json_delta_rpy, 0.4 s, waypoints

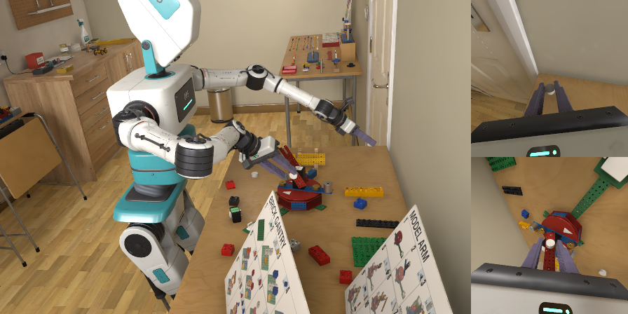R 467 -43 937, 56 39 -73, -83 28 -49, 36. L 776 394 849, 72 23 -66, 33 -94 3, 26. Base. Camera 589 -1322 1607, -20 88 -42, 98 17 -10

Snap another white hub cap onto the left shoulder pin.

{"right": {"position": {"x": -12.8, "y": -49.9, "z": 26.9}, "rotation": {"roll": -1.6, "pitch": 5.6, "yaw": -28.7}, "grip": 0.48}, "left": {"position": {"x": -75.4, "y": -76.9, "z": 28.0}, "rotation": {"roll": -14.6, "pitch": 19.8, "yaw": 9.1}, "grip": 0.16}}
